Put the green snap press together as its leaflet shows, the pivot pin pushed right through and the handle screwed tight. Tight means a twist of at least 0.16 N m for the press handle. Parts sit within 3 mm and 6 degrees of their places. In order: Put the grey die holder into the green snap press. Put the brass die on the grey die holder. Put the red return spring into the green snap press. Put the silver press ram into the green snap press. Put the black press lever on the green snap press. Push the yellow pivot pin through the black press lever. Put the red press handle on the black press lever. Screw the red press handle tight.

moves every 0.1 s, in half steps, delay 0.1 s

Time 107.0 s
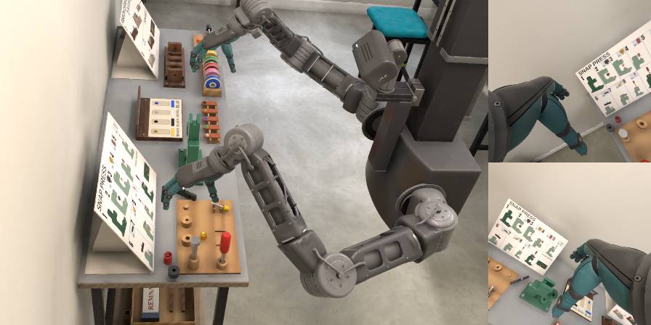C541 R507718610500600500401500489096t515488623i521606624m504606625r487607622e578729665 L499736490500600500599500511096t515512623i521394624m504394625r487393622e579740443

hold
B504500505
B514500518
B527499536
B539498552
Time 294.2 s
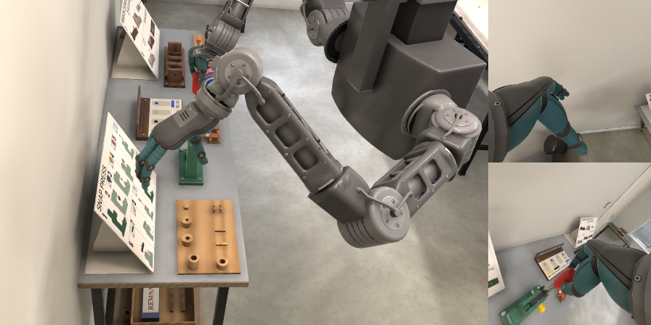C541 R495735622500600501447500585014t515525624i516566625m506543574r490540566e547629659 L491666441500600500591500542096t515512623i521394624m504394625r487393622e582670422

R499500498500548500500t501514497i501488497m500500497r500500497e474544508
R499500498498568501500t502517495i502484495
R499500498499578503500t502512497i502489497
R499500498500574500500t501503499i501497499m500500501r500500501
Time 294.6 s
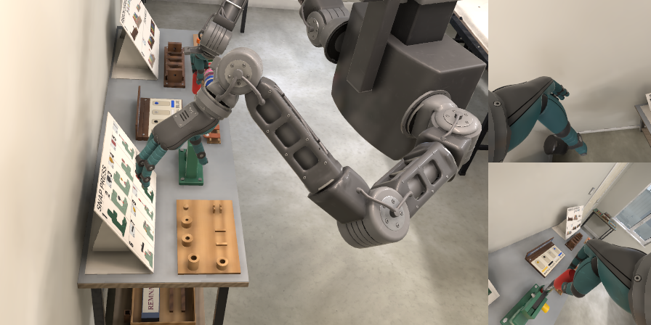C541 R495735622500600500482500598012t514528624i515565625m506543572r490540563e541642662 L491666441500600500591500542096t515512623i521394624m504394625r487393622e581670422

R500500500500558500500t500498500i500502500m500500502r500500502e479560505
R500500500500514500500t500496500i499504500
R500500500500468500500t500494500i499505500
R500500500500436500500t501494500i500507500m500500501r500500501e520428486
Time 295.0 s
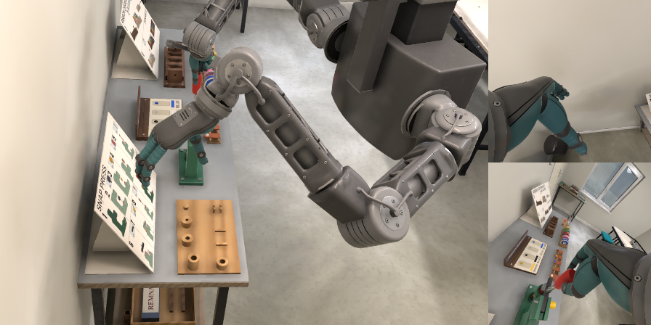C541 R495735622500600500512500599015t514526624i516568625m506543573r490540565e539648663 L491666441500600500591500542096t515512623i521394624m504394625r487393622e581670422

R500500500502426499500t501497500i500503500
R501500502502430499500
R503498501500442500500t501505501i500496500
R502498499500460500500
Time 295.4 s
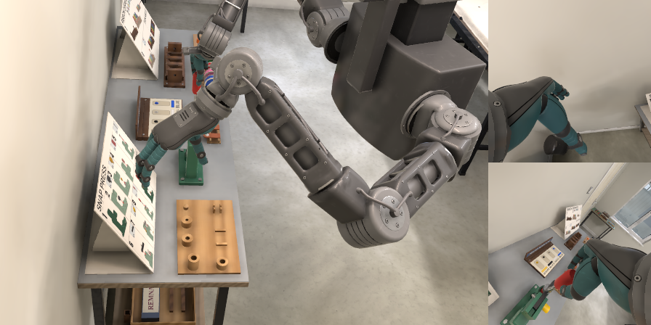C541 R495735622500600501465499594022t515521624i515573625m506543574r490540566e544634660 L491666441500600500591500542096t515512623i521394624m504394625r487393622e581670422

R500500500500478500500i499496500
Rt500505500i500496500
Rt500505500i500496500
Rt500501500i500495500
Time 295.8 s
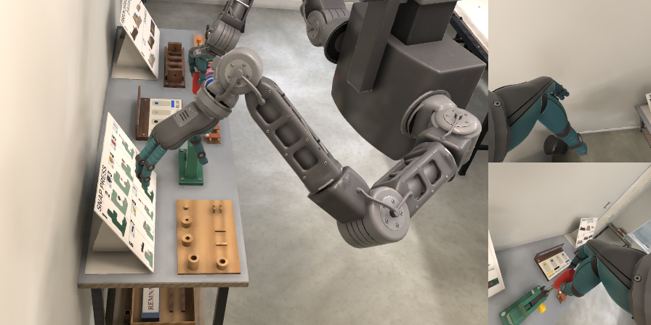C541 R495735622500600501447499585014t515527625i515568625m506543574r490540566e547629659 L491666441500600500591500542096t515512623i521394624m504394625r487393622e581670422

Rt500501500i500499500
Rt500503499i500498499
Rt500502500i500500499
Rt500499500i500502500
R500498500t500497500i500504500
Rt500495500i500506501
Rt500492499i500506500
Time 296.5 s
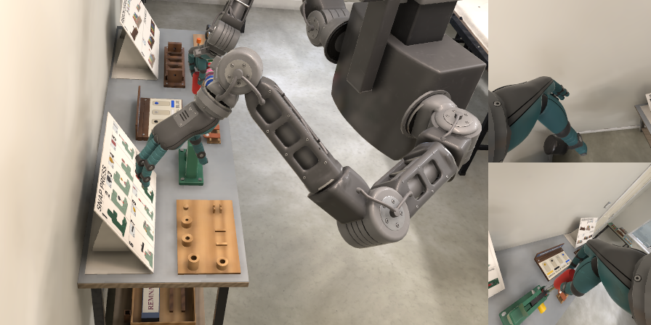C541 R495735622500600501447499585016t515525625i515570625m506543574r490540566e547629659 L491666441500600500591500542096t515512623i521394624m504394625r487393622e581670422

Rt500494500
Rt500497500i500501500
R500500500500494500500
R500500500500470500500e516468489
